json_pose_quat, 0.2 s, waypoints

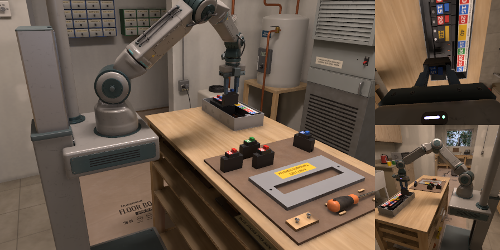R 614 130 158, 0 0 -100, 100 -1 0, 41. Base. Camera -120 -970 521, 39 84 -38, 91 -42 0
{"arm": {"position": [0.614, 0.130, 0.158], "rotation": [0.001, -0.710, -0.704, -0.002], "gripper": 0.041}, "base": [0.000, 0.000, 0.000]}

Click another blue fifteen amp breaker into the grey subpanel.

{"arm": {"position": [0.643, 0.168, 0.158], "rotation": [0.000, -0.710, -0.704, -0.005], "gripper": 0.001}}
